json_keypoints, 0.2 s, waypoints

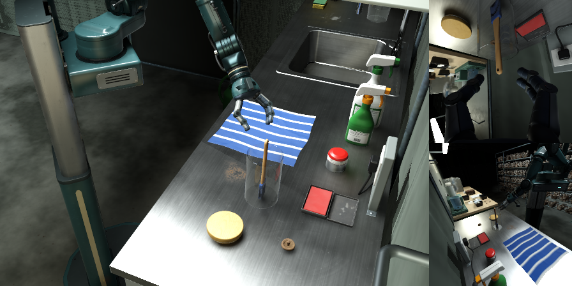R 403 -346 232, 6 -76 -65, 100 6 3, 52, tips 0 -34 122, 10 33 123, -10 33 123. Camera -55 -1186 918, 29 73 -62, 93 -37 0
{"arm": {"points": [395.5, -255.5, 310.1, 366.7, -348.5, 231.2, 439.0, -344.4, 233.2], "thumb": [0.0, -33.8, 122.3], "index": [9.7, 33.0, 123.2], "middle": [-9.7, 33.0, 123.2]}}

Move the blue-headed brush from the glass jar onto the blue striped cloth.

{"arm": {"points": [401.1, -254.5, 301.9, 369.0, -350.6, 227.9, 442.2, -347.2, 227.9], "thumb": [0.0, -34.1, 122.4], "index": [9.7, 33.3, 123.2], "middle": [-9.7, 33.3, 123.2]}}
